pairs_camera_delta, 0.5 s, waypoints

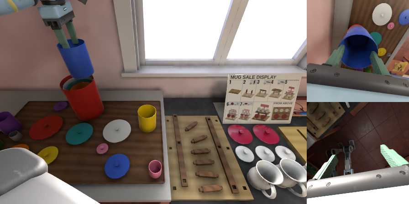R 355 190 145, 0 72 69, 92 28 -29, 110. L -297 -210 503, 0 72 69, 4 69 -72, 66. Base. Head 24 43. Camera 555, 0 -73 -69

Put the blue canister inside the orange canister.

R: position x=+0 y=+0 z=+0 | L: position x=-38 y=+18 z=+14 rotation rx=+0.0 ry=-2.9 rz=-2.5 grip=+3 | base forward=+0 left=+0 turn_left=+0.0 | head pan=+0.0 tilt=+0.1
